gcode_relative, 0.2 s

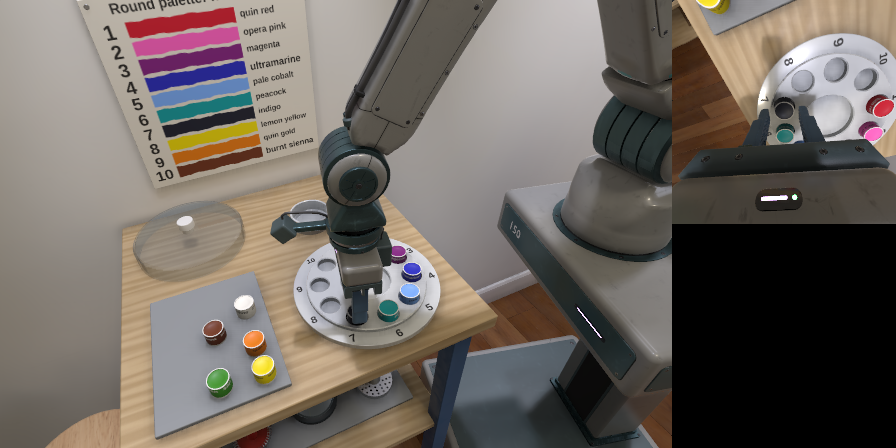R 473 45 873, 1 0 -100, 0 -100 0, 40. Base. Camera 531 412 1317, -8 -78 -63, -99 15 -6

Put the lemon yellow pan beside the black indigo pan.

G91 G1 X15.7 Y7.5 Z7.8 A0.0 B-0.1 C-5.0 S39.7
